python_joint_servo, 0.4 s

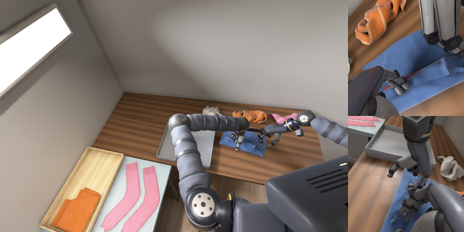R joints 73 37 -86 86 114 -59 -30, 495 -65 91, -36 11 -93, 29 96 0, 24, tips 15 28 124, 24 66 125, 7 67 125, -10 41 66, -21 39 59. L joints 88 27 -111 98 73 -65 70, 493 75 43, -42 5 -91, -90 10 42, 61, tips 15 -10 124, 23 -87 126, 6 -84 125, -10 -41 66, -21 -40 59. Torso joints 670. Base. Camera -27 213 972, 58 24 -78, 21 -97 -14
right.servo_j([1.268, 0.651, -1.498, 1.501, 1.991, -1.026, -0.521])
right.gripper.move(0.024)
right.move_thumb(0.015, 0.028, 0.124)
right.move_index(0.024, 0.066, 0.125)
right.move_middle(0.007, 0.067, 0.125)
right.move_ring(-0.010, 0.041, 0.066)
right.move_little(-0.021, 0.039, 0.059)
left.servo_j([1.544, 0.474, -1.929, 1.705, 1.281, -1.127, 1.216])
left.gripper.move(0.061)
left.move_thumb(0.015, -0.010, 0.124)
left.move_index(0.023, -0.087, 0.126)
left.move_middle(0.006, -0.084, 0.125)
left.move_ring(-0.010, -0.041, 0.066)
left.move_little(-0.021, -0.040, 0.059)
torso.move(0.670)
base.move(0.000, 0.000, 0.000)

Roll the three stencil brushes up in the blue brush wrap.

right.servo_j([1.268, 0.650, -1.498, 1.500, 1.991, -1.026, -0.521])
left.servo_j([1.543, 0.472, -1.930, 1.701, 1.285, -1.129, 1.214])
left.move_index(0.023, -0.085, 0.126)
left.move_middle(0.006, -0.085, 0.126)
left.move_little(-0.021, -0.040, 0.058)
base.move(0.000, 0.000, -0.001)
